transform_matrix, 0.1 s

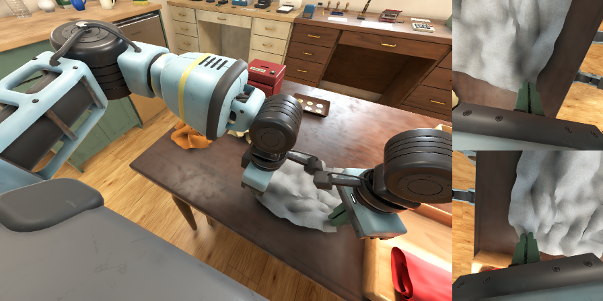R 431 -136 42, 0 1 -100, 92 38 0, 2. L 433 46 41, 0 0 -100, -99 10 0, 2. Base. Head 25 50. Camera 220 32 423, 58 27 -77, 42 -91 0
right matrix: -0.381 0.925 -0.003 0.431 0.925 0.381 0.006 -0.136 0.006 0.000 -1.000 0.042; gripper: 0.002
left matrix: -0.101 -0.995 0.001 0.433 -0.995 0.101 -0.001 0.046 0.000 -0.001 -1.000 0.041; gripper: 0.002
base: 0.000 0.000 0.000
head: 0.436 0.873

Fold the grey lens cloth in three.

right matrix: -0.381 0.925 -0.004 0.430 0.925 0.381 0.006 -0.135 0.007 -0.002 -1.000 0.041
left matrix: -0.101 -0.995 -0.004 0.431 -0.995 0.101 -0.002 0.046 0.002 0.003 -1.000 0.040; gripper: 0.006
